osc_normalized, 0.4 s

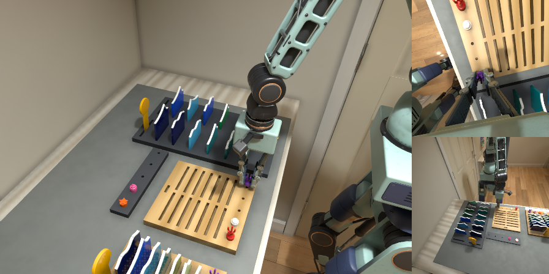R 373 130 67, 0 -1 -100, 100 1 0, 17. Base. Camera 308 710 688, 23 -72 -65, -94 -34 4

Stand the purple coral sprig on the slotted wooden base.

[0.000, 0.002, -0.075, 0.000, 0.000, 0.000, 1.00, 0.000, 0.000, 0.000]
